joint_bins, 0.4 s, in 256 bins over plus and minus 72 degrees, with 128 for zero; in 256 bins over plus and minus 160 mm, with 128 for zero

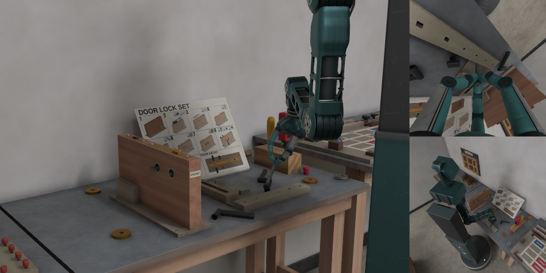R joints 59 -6 117 -4 -100 -128, 257 -181 130, 27 43 -86, 26 83 49, 2, tips 0 -8 151, 7 4 152, -10 6 152. Torso joints 748. Base. Camera -189 1386 592, 40 -89 -23, -91 -41 0

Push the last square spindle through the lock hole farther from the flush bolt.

119 129 114 159 121 150 10 128 128 128 128 128 128 127 129 129 128 128 128 128
